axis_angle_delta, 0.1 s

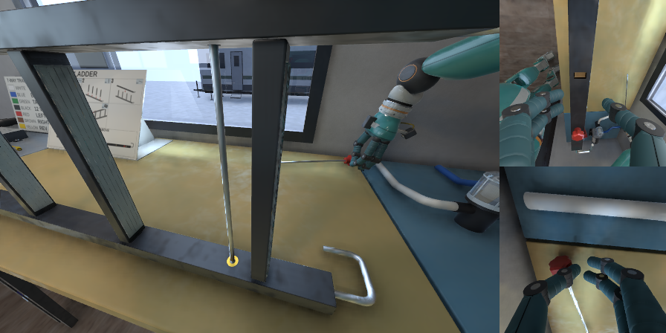R 578 -410 31, 14 19 -97, -95 30 -8, 6, tips 0 -12 145, 12 15 146, -12 8 146. L 414 137 374, 1 -27 -96, 90 -41 12, 56, tips 0 37 146, 12 -35 146, -12 -36 146. Base. Head -10 30. Camera 197 -16 269, 85 -15 -50, -17 -98 0

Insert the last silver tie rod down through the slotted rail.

right position: 0.1 0.0 1.4; gripper: 4.2; thumb: 0.0 -2.0 0.0; index: 0.0 1.5 0.0; middle: 0.0 2.2 0.0
left position: 0.0 0.0 0.0; rotation: -0.62 0.12 0.78 0.2; gripper: 5.7; thumb: 0.0 0.0 0.0; index: 0.0 -0.1 0.0; middle: 0.0 0.0 0.0
base: 0.0 0.0 0.0
